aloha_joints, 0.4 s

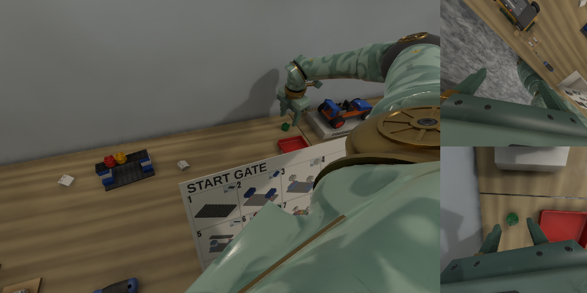R joints 68 83 -94 71 -110 70 76, 341 -662 64, -3 -13 -99, -97 25 0, 54. L joints 3 139 6 111 164 -90 45, 371 374 427, 0 0 -100, 0 -100 0, 110. Torso joints 369. Base. Head -45 50. Camera 109 -54 601, 45 -45 -77, -71 -71 0
[0.052, 2.424, 0.102, 1.929, 2.865, -1.578, 0.783, 1.00, 1.184, 1.445, -1.648, 1.239, -1.926, 1.216, 1.324, 0.49, 0.369, 0.000, 0.000, 0.000, -0.786, 0.873]

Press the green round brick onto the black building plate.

[0.052, 2.424, 0.102, 1.929, 2.865, -1.579, 0.783, 1.00, 1.128, 1.401, -1.658, 1.184, -1.872, 1.108, 1.199, 0.49, 0.369, 0.000, 0.000, 0.000, -0.786, 0.873]
